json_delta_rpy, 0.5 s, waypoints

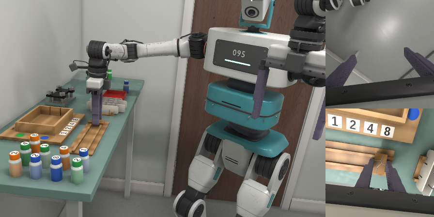R 490 -351 28, 0 -1 -100, -76 -66 1, 31. L 445 294 229, 0 0 -100, 0 100 0, 128. Base. Camera 1091 481 457, -71 -61 -34, -67 74 9

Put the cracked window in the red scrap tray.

{"right": {"position": {"x": -3.1, "y": -2.6, "z": 24.9}, "grip": 0.22}, "left": {"position": {"x": 0.0, "y": -0.1, "z": 0.0}}}
